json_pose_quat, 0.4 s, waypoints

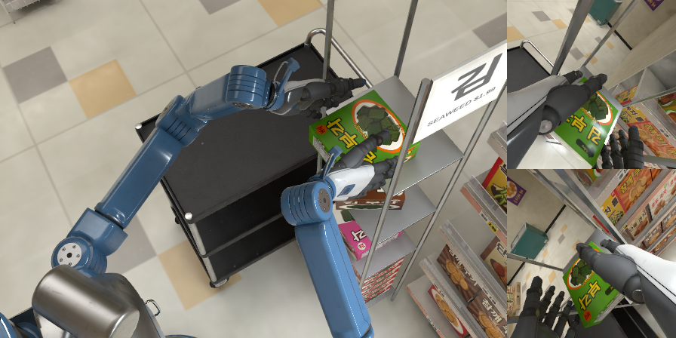R 773 89 1504, 37 86 -34, 70 -50 -51, 70, tips 98 124 123, 49 207 132, 8 223 139, -32 210 132, -70 176 117. L 799 102 1516, 40 -80 -45, -67 -59 46, 69, tips 98 -125 123, 49 -208 132, 8 -223 138, -33 -210 133, -70 -175 118. Camera 308 -475 2728, 18 43 -88, 87 -49 -6
{"right": {"position": [0.773, 0.089, 1.504], "rotation": [0.438, -0.784, -0.238, -0.371], "gripper": 0.070, "thumb": [0.098, 0.124, 0.123], "index": [0.049, 0.207, 0.132], "middle": [0.008, 0.223, 0.139], "ring": [-0.032, 0.210, 0.132], "little": [-0.070, 0.176, 0.117]}, "left": {"position": [0.799, 0.102, 1.516], "rotation": [0.388, 0.816, -0.238, 0.356], "gripper": 0.069, "thumb": [0.098, -0.125, 0.123], "index": [0.049, -0.208, 0.132], "middle": [0.008, -0.223, 0.138], "ring": [-0.033, -0.210, 0.133], "little": [-0.070, -0.175, 0.118]}}

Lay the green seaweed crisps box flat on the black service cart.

{"right": {"position": [0.802, 0.090, 1.497], "rotation": [0.443, -0.778, -0.229, -0.382], "thumb": [0.098, 0.125, 0.123], "ring": [-0.032, 0.210, 0.133], "little": [-0.070, 0.176, 0.116]}, "left": {"position": [0.813, 0.112, 1.506], "rotation": [0.445, 0.799, -0.188, 0.358], "middle": [0.008, -0.224, 0.139], "ring": [-0.033, -0.210, 0.132], "little": [-0.070, -0.176, 0.116]}}
